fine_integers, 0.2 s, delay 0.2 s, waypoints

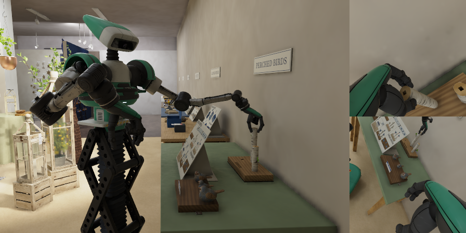R 452 -427 1126, -1 -1 -100, 30 95 -1, 61, tips 14 9 124, 24 85 125, 6 85 125, -10 40 66, -22 39 59. L 632 459 1039, 1 0 -100, -84 -54 0, 23, tips 15 -27 124, 24 -63 125, 6 -67 126, -10 -43 56, -22 -42 51. Base. Camera 971 -1011 1309, -50 85 -13, 86 51 0
45195,-42671,112644,-4715,-31004,93,6147,1446,855,12394,2407,8508,12510,638,8496,12500,-969,4004,6575,-2152,3946,5929,63227,45887,103883,-27541,15098,-105,2326,1523,-2663,12423,2358,-6315,12517,633,-6661,12563,-999,-4333,5576,-2184,-4150,5078,0,0,0

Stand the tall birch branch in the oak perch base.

45206,-42740,112631,-4845,-31005,63,6166,1499,890,12394,2403,8579,12504,638,8463,12504,-978,4007,6501,-2114,3919,5937,63179,45884,103069,-27576,15065,-176,841,1626,-4557,11900,2230,-5663,12332,617,-5438,12078,-1038,-4290,5574,-2105,-4035,5168,-2,-31,-9
